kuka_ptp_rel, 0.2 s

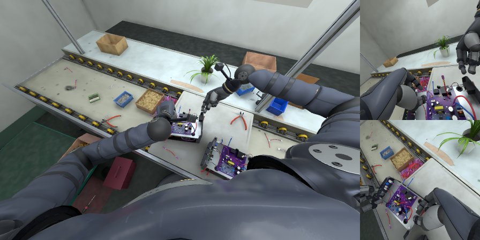R joints 50 68 -63 111 96 -63 57, 423 -210 243, -49 62 -61, 78 1 -62, 6, tips 15 32 125, 15 61 126, 7 44 74, -10 40 66, -22 39 60. L joints 41 17 -75 124 -3 -92 81, 431 -63 246, 24 -26 -94, -96 5 -26, 5, tips 15 -32 125, 16 -61 125, 6 -44 74, -10 -40 66, -22 -39 59. Torso joints 759. Base. Head -13 60. Camera 115 -15 729, 49 -11 -86, -23 -97 0

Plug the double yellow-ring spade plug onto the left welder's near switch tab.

R: PTP_REL {A1 -0.40, A2 1.72, A3 -0.34, A4 1.67, A5 -0.69, A6 -0.20, A7 8.34}
R: GRIP(5.7)
L: PTP_REL {A1 1.46, A2 -2.06, A3 3.50, A4 -2.91, A5 10.20, A6 1.85, A7 -3.57}
L: GRIP(5.4)
